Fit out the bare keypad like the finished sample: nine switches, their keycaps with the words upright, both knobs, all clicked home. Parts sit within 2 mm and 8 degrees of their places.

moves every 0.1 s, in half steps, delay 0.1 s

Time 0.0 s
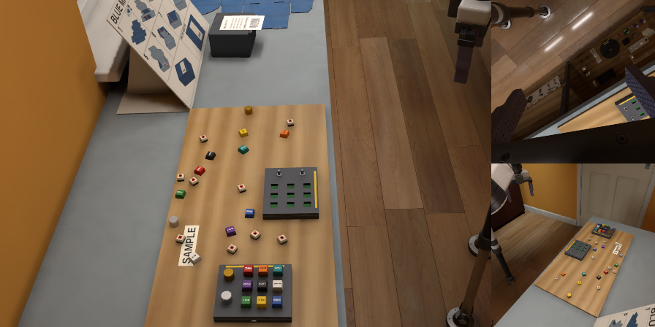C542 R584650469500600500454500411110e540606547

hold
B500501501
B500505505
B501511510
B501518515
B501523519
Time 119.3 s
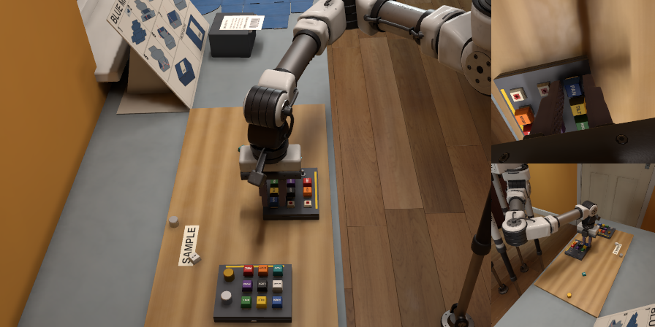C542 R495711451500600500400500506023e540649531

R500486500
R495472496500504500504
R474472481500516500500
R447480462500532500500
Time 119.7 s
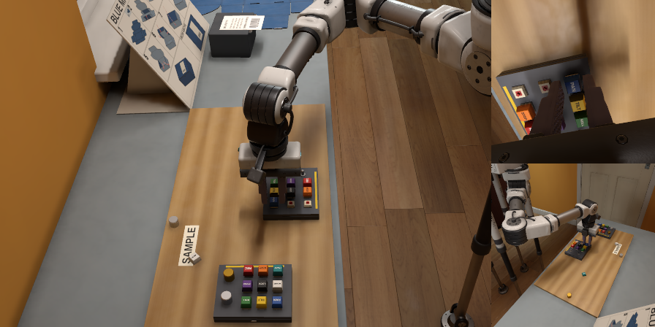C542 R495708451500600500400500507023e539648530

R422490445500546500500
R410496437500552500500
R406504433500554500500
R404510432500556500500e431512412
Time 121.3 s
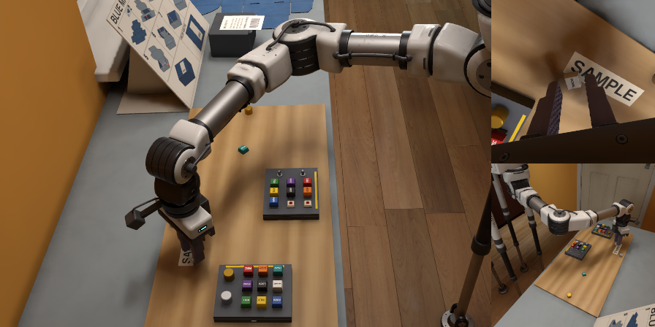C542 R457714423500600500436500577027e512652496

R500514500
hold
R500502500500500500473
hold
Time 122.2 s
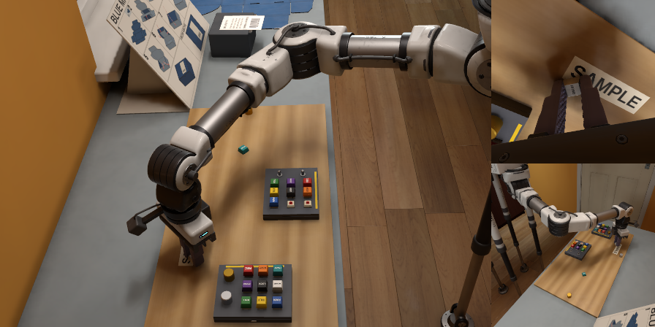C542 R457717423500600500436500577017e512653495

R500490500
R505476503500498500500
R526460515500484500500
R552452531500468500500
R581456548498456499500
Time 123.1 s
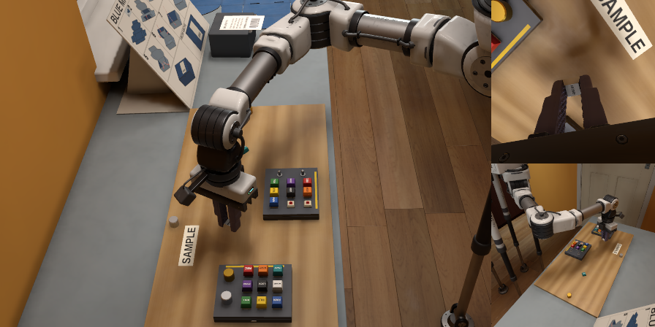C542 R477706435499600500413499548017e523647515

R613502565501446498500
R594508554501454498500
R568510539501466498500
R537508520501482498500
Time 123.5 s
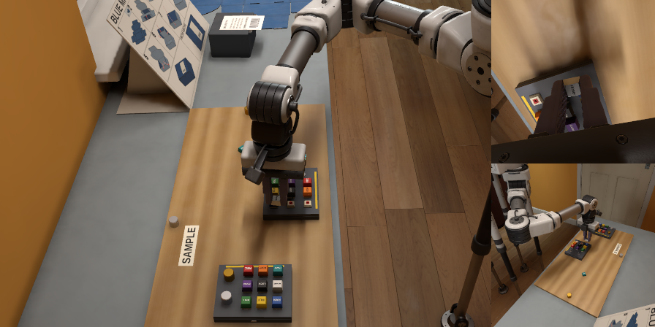C542 R499706448499600500401499515017e538647530

R514504507
hold
hold
hold
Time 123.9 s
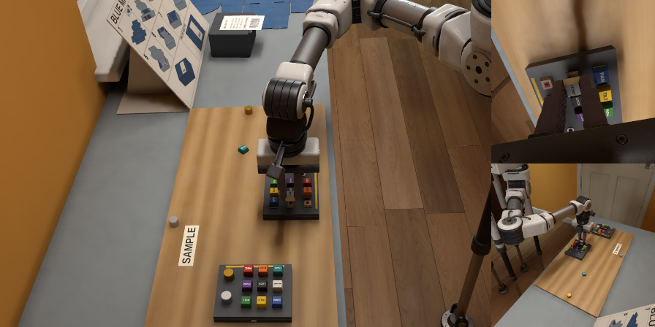C542 R503707450500600500400500507017e542647533

R500508500
R500516500
R502520501
R500518500
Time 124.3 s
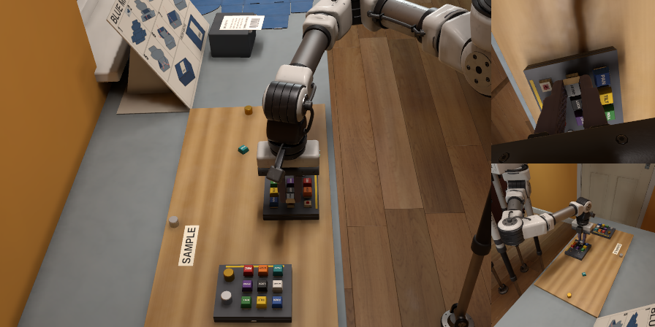C542 R503709450500600500400500507017e542648533

R500518500
R500518500
R500516500
R500512500
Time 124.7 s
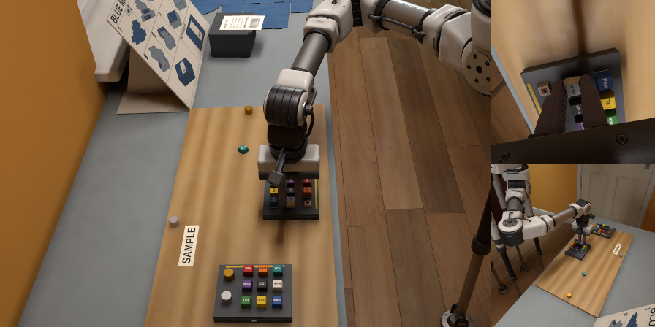C542 R503711451499600500400499507017e542649533

R500506500
R500498500
R500496500
hold
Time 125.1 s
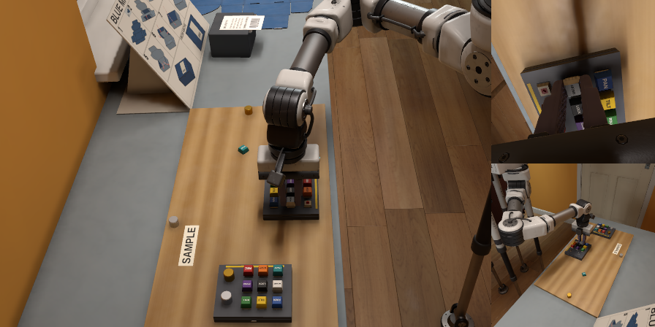C542 R503711451500600500400500507017e542649533

hold
R500498500500500500510
R500500500500500500506
hold
hold
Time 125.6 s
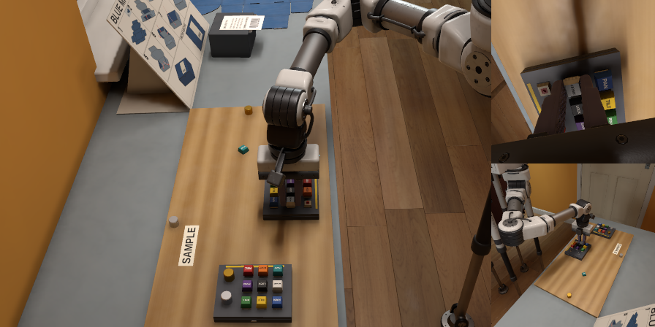C542 R503711451500600500400500507025e542649533

hold
hold
hold
R500498500
R500486500
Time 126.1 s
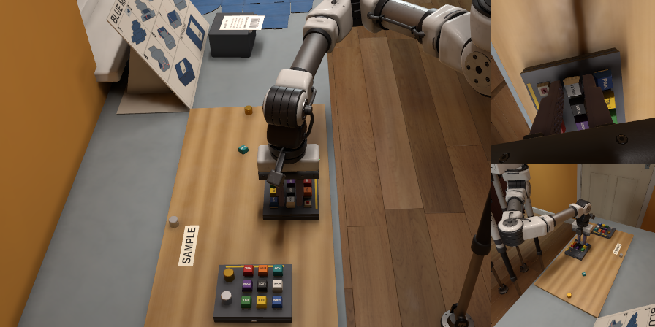C542 R503711451500600500400500507023e542649533

R497474505500496500504
R484472532500484500500e520488514
R466478566500470500500e539492525
R451488598500460500500
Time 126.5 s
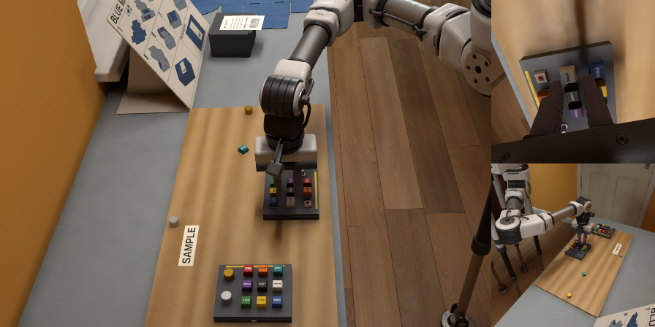C542 R501707454500600500400500500023e544647534

R444496613500452500500
R441504618500450500500
R441510618500448500500
R441516618500448500500
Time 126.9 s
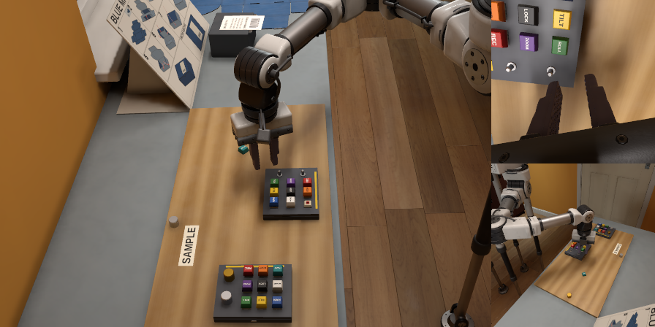C542 R490706476500600500405500468027e554645540

R444522613502450501500
R455532589502458501500
R472536560502468501500
R486526529500482500500
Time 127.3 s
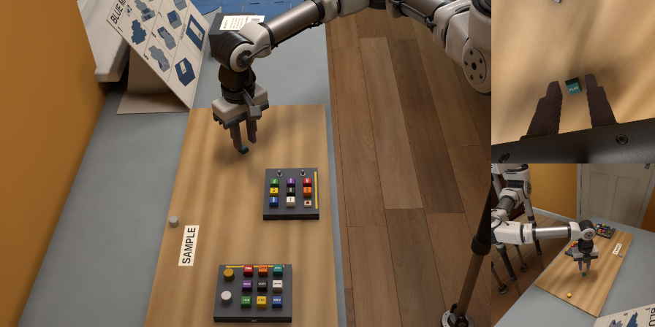C542 R480711496500600500420500440027e558645542

hold
hold
hold
hold
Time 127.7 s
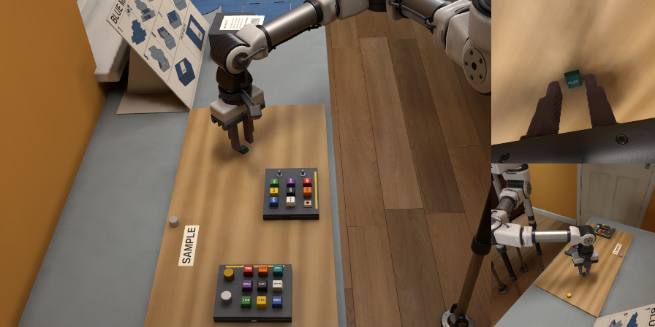C542 R479713499500600500423500436027e559647542

R500512500502496501500
R500524500e501520498
R501524498500496500500e501522498
R501514498e500510500
hold
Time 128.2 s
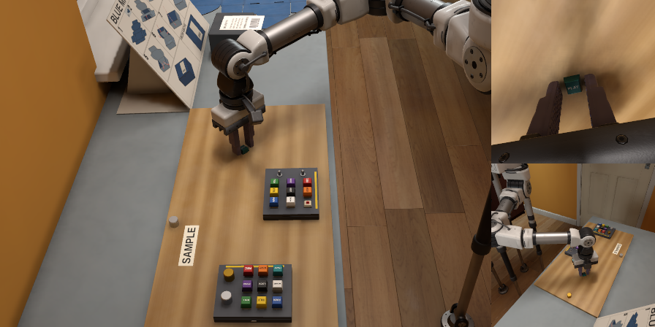C542 R479717498500600500425500434027e559649541

hold
hold
R500500500500500500473
hold
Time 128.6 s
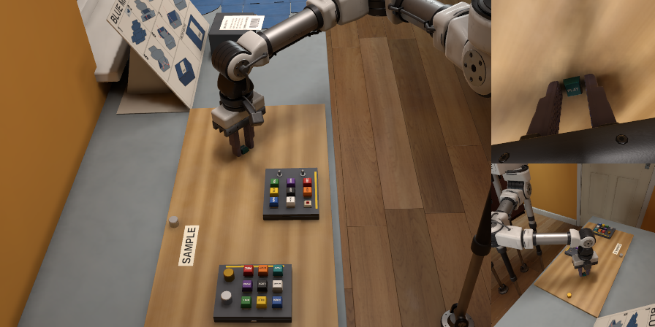C542 R479717498500600500425500434027e559649542

hold
hold
hold
hold
hold
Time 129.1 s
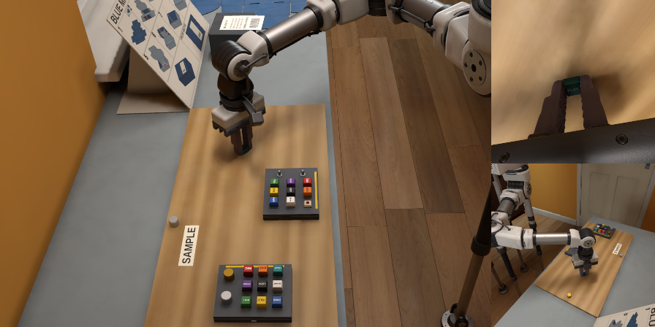C542 R479717498500600500425500434017e559649541

hold
R500490500
R500480500500504500500
R498482499500530500500
R496494498500558500500
R495504497500584500500
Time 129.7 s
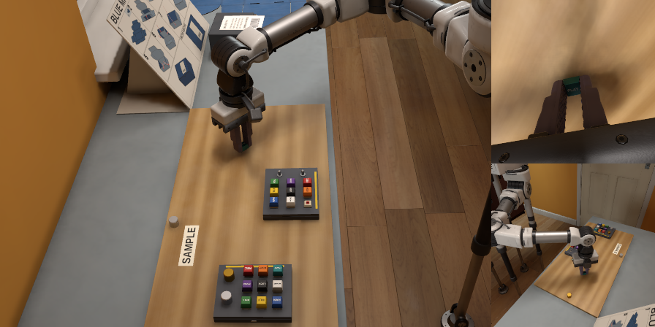C542 R479714498500600500420500440017e559648542

R496506498500592500500e499518497
R498506499500582500500
R500506500500562500500
R499510502500534500500
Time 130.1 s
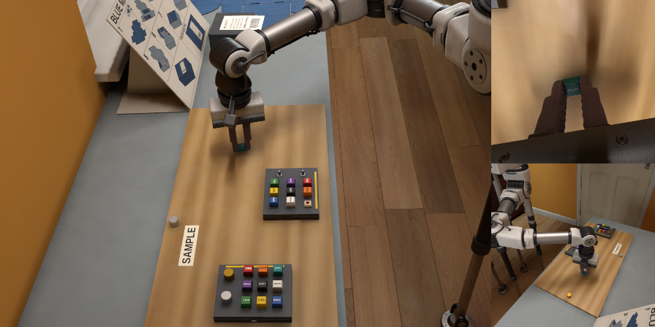C542 R478715498500600500400500493017e558650541

R500512500
hold
R500504500500500500510
hold
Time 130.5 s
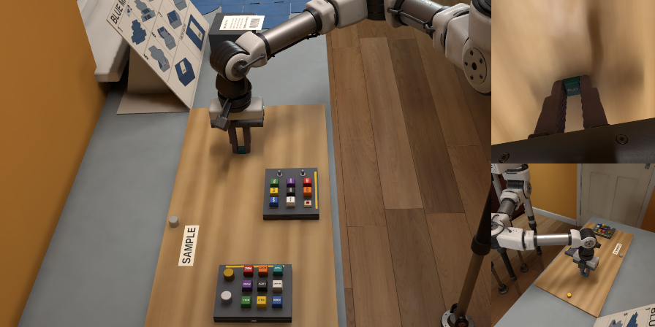C542 R478717498500600500400500508017e558652541

hold
hold
hold
hold
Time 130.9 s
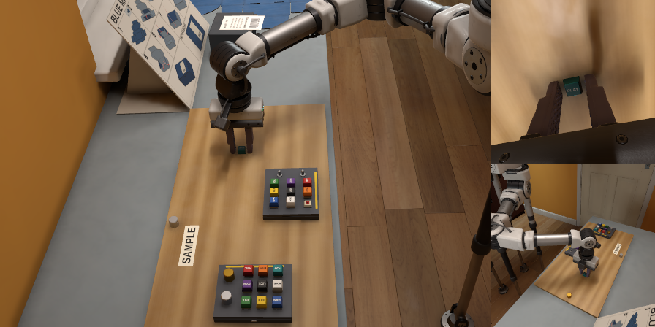C542 R478717498500600500400500508027e558652541

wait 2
R500486500
R500474500500496500500
R500476500500470500500
R498490499500440500500
R498498499500414500500
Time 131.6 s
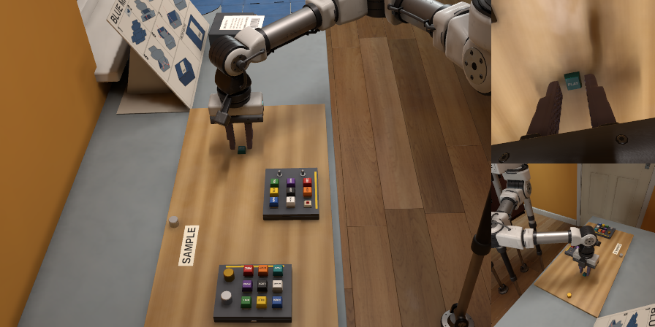C542 R478714498500600500400500501027e558650541

R500498500500402500500
R500498500500396500500
R500500500500394500500e500500500
R500500500500394500500
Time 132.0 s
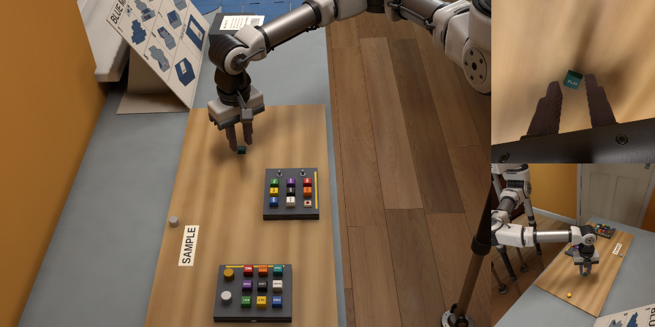C542 R478713498500600500419500441027e558647541

R500500500500398500500
R500500500500416500500
R500500500500436500500
R500500500500464500500
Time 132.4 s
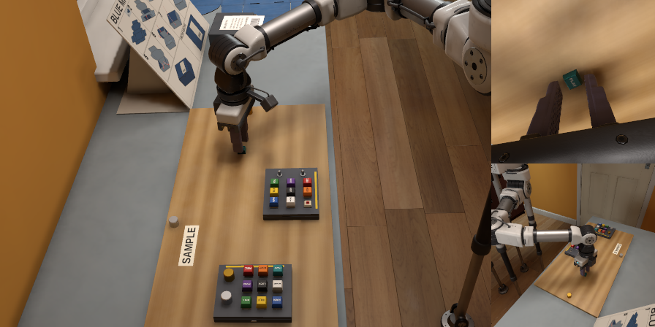C542 R478713498500600500474500403027e558646541

hold
hold
hold
R500512500500498500500
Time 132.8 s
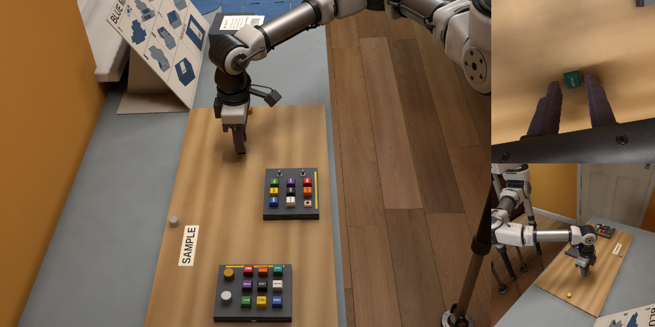C542 R478713498500600500490500401027e558646541

R500524500
R500524500500498500500
R500514500
hold
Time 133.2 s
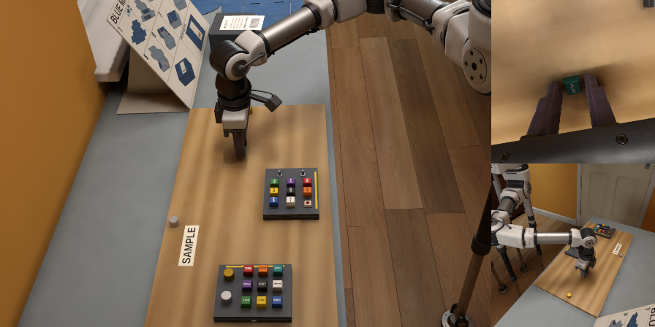C542 R478717498500600500491500400027e557647541

R500502500500500500473
hold
hold
hold
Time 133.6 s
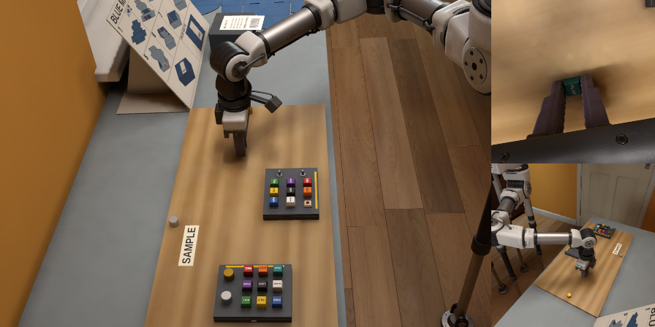C542 R478717498500600500491500400017e557648541

R500500500
R500490500
R504476497500504500500
R515462478500524500500
R530454457500548500500
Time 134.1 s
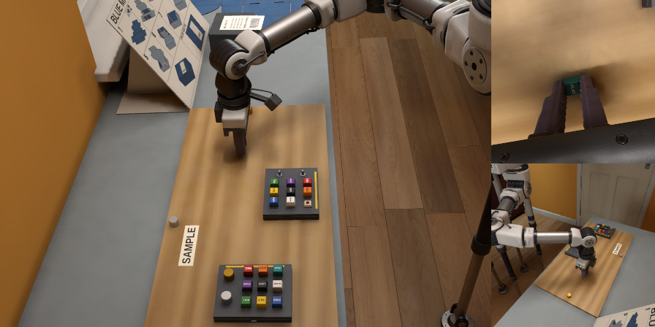C542 R478715498500600500490500400017e558647541

R546460431500568500500
R558470417498580499500e502498501
R563482406498586499500
R566488403498586499500
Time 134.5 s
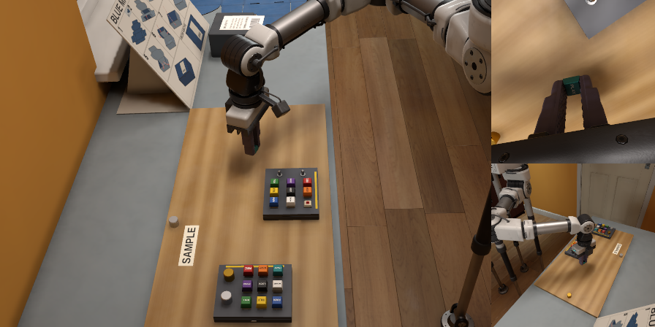C542 R487708486500600500451500413017e558643542

R566492403500586500500
R566494403500586500500
R564498402498586499500
R564504404498584499500e454516476
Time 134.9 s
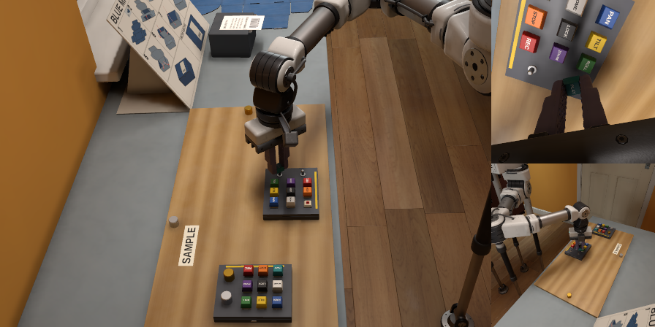C542 R500706467499600501411500455017e554644540

R552508423498570499500e457522473
R540512444498552499500
R520508472498530499500
hold
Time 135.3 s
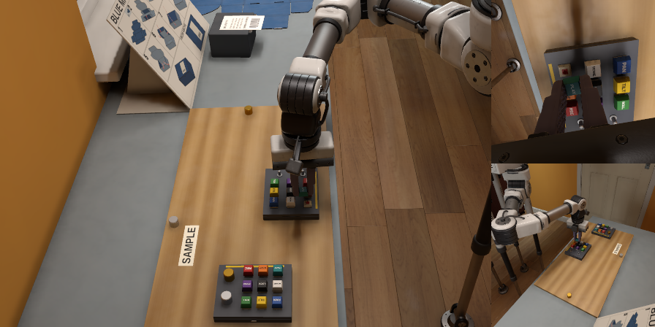C542 R510707451500600500400500502017e546647535

R500500500
hold
hold
R500506500
R501514503
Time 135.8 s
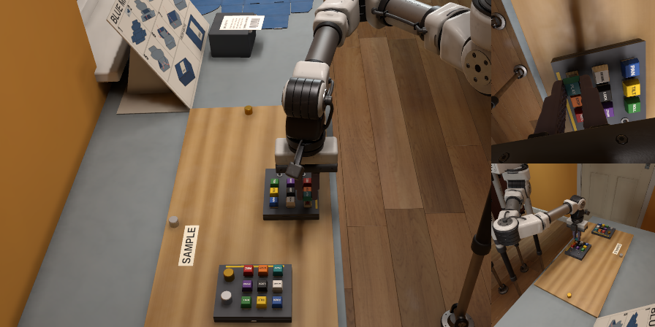C542 R512707450500600500400500507017e545648535

R501518503500498500500
R500518500
R500518500
R500518500
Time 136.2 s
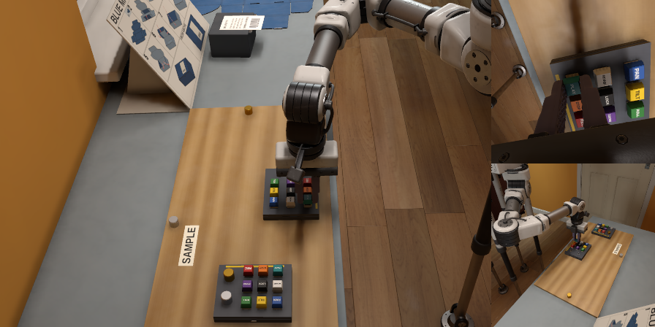C542 R512710450500600500400500506017e546649535

R500514500
R500512500
R500504500
R500496500
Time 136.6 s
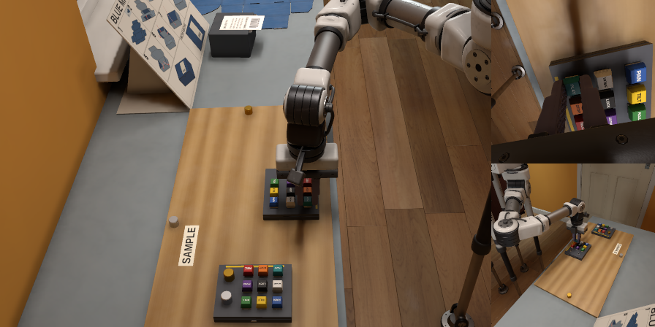C542 R512711450499600500400499506017e546649535

hold
R500494500
hold
hold
hold
